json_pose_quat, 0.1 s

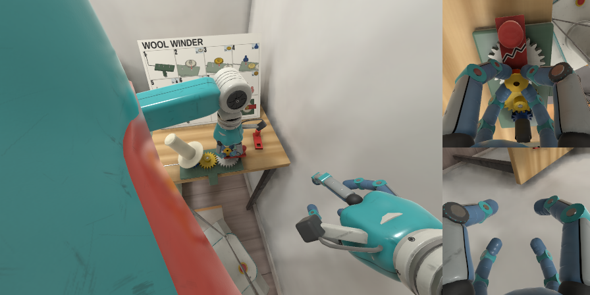R 316 10 954, 46 46 -76, 88 -12 46, 56, tips 0 -35 123, 34 0 123, 0 34 123, -34 0 123. L 295 264 816, -1 -1 -100, 22 -98 1, 19, tips 0 16 121, 16 0 121, 0 -16 121, -16 0 122. Base. Head 54 54. Camera 119 58 1206, 35 47 -81, 81 -59 0
{"right": {"position": [0.316, 0.010, 0.954], "rotation": [0.001, -0.663, -0.664, -0.346], "gripper": 0.056, "thumb": [0.000, -0.035, 0.123], "index": [0.034, 0.000, 0.123], "middle": [0.000, 0.034, 0.123], "ring": [-0.034, 0.000, 0.123]}, "left": {"position": [0.295, 0.264, 0.816], "rotation": [0.005, 0.994, 0.111, -0.004], "gripper": 0.019, "thumb": [0.000, 0.016, 0.121], "index": [0.016, 0.000, 0.121], "middle": [0.000, -0.016, 0.121], "ring": [-0.016, 0.000, 0.122]}, "base": [0.000, 0.000, 0.000], "head": [0.937, 0.942]}

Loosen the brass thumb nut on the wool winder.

{"right": {"position": [0.316, 0.011, 0.954], "index": [0.035, 0.000, 0.123], "middle": [0.000, 0.035, 0.123], "ring": [-0.035, 0.000, 0.123]}, "left": {"position": [0.295, 0.268, 0.816], "rotation": [-0.001, 0.946, 0.325, -0.003], "gripper": 0.004, "thumb": [0.000, -0.016, 0.094], "index": [-0.026, 0.000, 0.078], "middle": [0.000, 0.026, 0.078], "ring": [0.026, 0.000, 0.078]}}
